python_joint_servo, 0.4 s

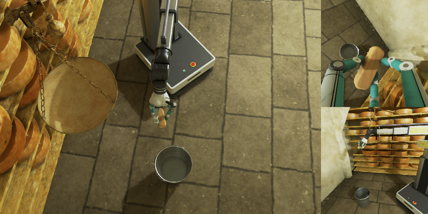R joints 43 150 179 0 -55 69, 711 -627 1087, 42 -40 -82, -43 -88 21, 37, tips 0 -34 147, 21 14 145, -19 11 145. Torso joints 808. Camera 1155 -863 2384, -35 20 -92, 60 80 -5
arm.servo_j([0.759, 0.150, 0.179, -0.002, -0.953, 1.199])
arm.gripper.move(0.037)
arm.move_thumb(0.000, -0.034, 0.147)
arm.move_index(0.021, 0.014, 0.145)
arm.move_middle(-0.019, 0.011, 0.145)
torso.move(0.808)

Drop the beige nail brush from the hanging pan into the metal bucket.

arm.servo_j([0.723, 0.167, 0.196, 0.010, -0.959, 1.191])
arm.gripper.move(0.022)
arm.move_thumb(0.000, -0.014, 0.140)
arm.move_index(0.014, -0.004, 0.139)
arm.move_middle(-0.019, 0.002, 0.142)
